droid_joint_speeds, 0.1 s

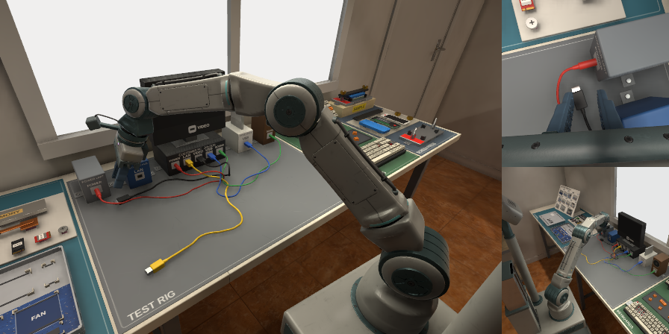R joints -29 43 13 62 7 55 -54, 603 457 72, 13 41 -90, 99 -7 11, 30. Torso joints 341. Camera -73 477 505, 71 -45 -54, -51 -86 4

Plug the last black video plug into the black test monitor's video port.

[0.19, 0.09, 0.21, 0.08, 0.00, 0.01, -0.66, 0.73, 0.000]
